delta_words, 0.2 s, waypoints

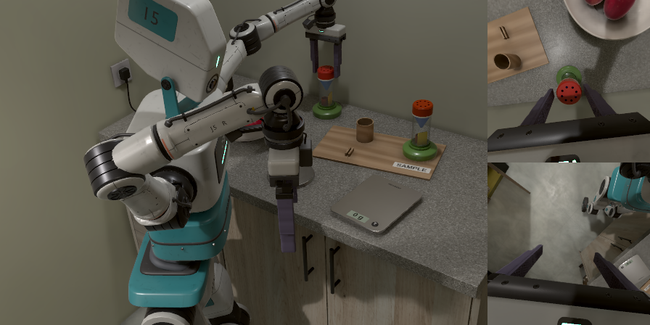R 16 692 867, 0 100 0, 9 0 100, 128. L 195 911 1932, 0 100 0, -78 0 62, 74. Base. Camera 1076, -5 54 84, 100 10 0

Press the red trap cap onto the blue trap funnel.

R down 1 L down 1 close 1 B500500500
